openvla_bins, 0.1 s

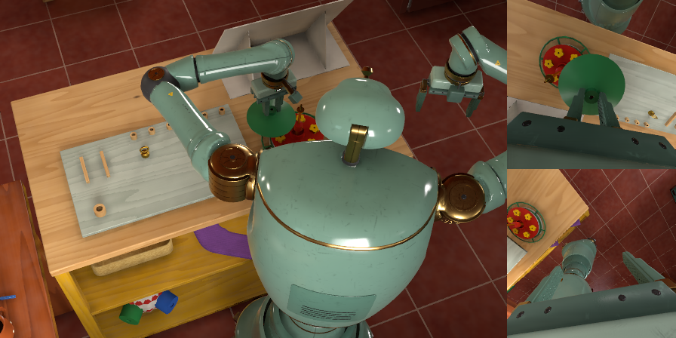R 458 -146 1562, -2 54 84, 99 11 -5, 110. L 50 -163 1755, -3 53 85, -91 34 -24, 25. Camera 2393, 2 -54 -84

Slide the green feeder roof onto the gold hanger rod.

128 128 128 128 128 128 255 136 125 131 128 128 128 0
